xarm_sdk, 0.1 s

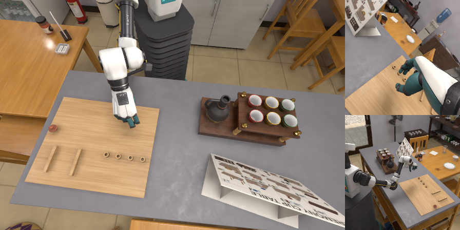R 580 -379 214, 1 1 -100, 98 -22 1, 33, tips 15 23 124, 24 69 125, 6 72 125, -10 40 66, -21 39 59. Base. Camera 861 -362 791, -36 19 -91, 42 91 3
arm.set_servo_cartesian([580.4, -379.4, 213.7, 179.7, -0.4, 77.3])
arm.set_gripper_position(289)
arm.move_thumb(15.2, 23.1, 124.3)
arm.move_index(23.7, 69.3, 125.4)
arm.move_middle(6.4, 72.1, 124.8)
arm.move_ring(-10.2, 40.1, 66.0)
arm.move_little(-21.2, 38.9, 59.2)
base.move(0.0, 0.0, 0.0)

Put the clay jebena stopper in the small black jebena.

arm.set_servo_cartesian([553.8, -431.1, 202.7, 179.8, -0.5, 69.8])
arm.set_gripper_position(243)
arm.move_thumb(15.2, 28.1, 123.3)
arm.move_index(23.7, 67.3, 124.4)
arm.move_middle(6.4, 69.1, 124.8)
arm.move_ring(-10.2, 40.1, 65.0)
arm.move_little(-21.2, 38.9, 58.2)
base.move(0.0, 0.1, 0.0)
